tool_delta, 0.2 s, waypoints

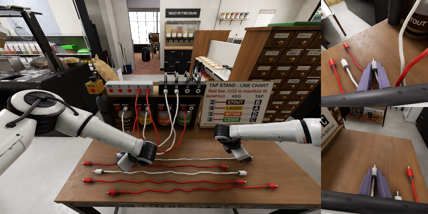R 436 517 298, 71 70 1, 1 0 -100, 16. L -202 517 305, -61 71 37, 52 0 86, 16. Base. Head 0 35. Camera 534, 0 57 82, 100 0 0

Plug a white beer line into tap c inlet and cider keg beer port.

R499501502500500500484 L499500502500500500484 B500500500
